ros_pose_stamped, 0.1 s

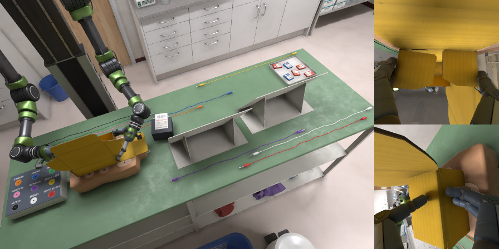R 582 -103 163, 48 71 -52, -7 -56 -82, 38, tips 0 -25 129, 12 24 130, -12 37 135. L 571 108 130, -2 -87 -50, 100 -7 7, 126, tips 0 87 138, 12 -81 142, -12 -83 141. Base. Camera 1289 301 1078, -57 17 -81, 41 91 -9
right_pose: {position: {x: 0.5822, y: -0.1034, z: 0.1633}, orientation: {x: -0.860, y: 0.144, z: -0.204, w: 0.445}}
right_gripper: {position: 0.0383}
right_thumb: {thumb_x: 0.0000, thumb_y: -0.0251, thumb_z: 0.1294}
right_index: {index_x: 0.0115, index_y: 0.0237, index_z: 0.1303}
right_middle: {middle_x: -0.0115, middle_y: 0.0370, middle_z: 0.1348}
left_pose: {position: {x: 0.5712, y: 0.1076, z: 0.1299}, orientation: {x: 0.644, y: 0.577, z: -0.344, w: 0.365}}
left_gripper: {position: 0.1261}
left_thumb: {thumb_x: 0.0000, thumb_y: 0.0866, thumb_z: 0.1377}
left_index: {index_x: 0.0115, index_y: -0.0808, index_z: 0.1423}
left_middle: {middle_x: -0.0115, middle_y: -0.0828, middle_z: 0.1412}
base: {forward: 0.0000, left: 0.0000, turn_left: 0.000}

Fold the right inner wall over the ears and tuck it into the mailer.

right_pose: {position: {x: 0.5841, y: -0.0994, z: 0.1567}, orientation: {x: -0.862, y: 0.108, z: -0.271, w: 0.414}}
right_gripper: {position: 0.0324}
right_thumb: {thumb_x: 0.0000, thumb_y: -0.0220, thumb_z: 0.1294}
right_index: {index_x: 0.0115, index_y: 0.0211, index_z: 0.1305}
right_middle: {middle_x: -0.0115, middle_y: 0.0346, middle_z: 0.1353}
left_pose: {position: {x: 0.5709, y: 0.1055, z: 0.1291}, orientation: {x: 0.644, y: 0.577, z: -0.346, w: 0.364}}
left_thumb: {thumb_x: 0.0000, thumb_y: 0.0812, thumb_z: 0.1406}
left_index: {index_x: 0.0115, index_y: -0.0798, index_z: 0.1425}
left_middle: {middle_x: -0.0115, middle_y: -0.0751, middle_z: 0.1445}
base: {forward: -0.0001, left: 0.0000, turn_left: 0.000}
